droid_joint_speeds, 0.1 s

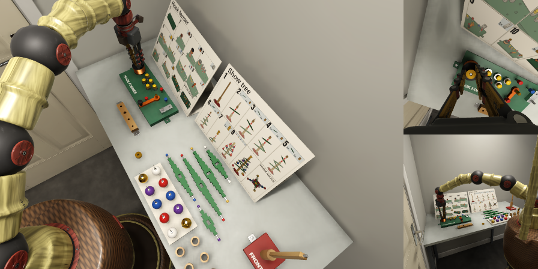R joints -38 59 12 44 0 65 -160, 675 499 86, -1 0 -100, 31 -95 0, 24. Torso joints 244. Base. Camera 350 -272 877, 32 33 -89, 73 -69 1

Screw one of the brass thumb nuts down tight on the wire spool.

[0.01, -0.01, 0.01, 0.01, 0.03, -0.01, 2.19, 1.00, 0.000, 0.000, 0.000, 0.00]
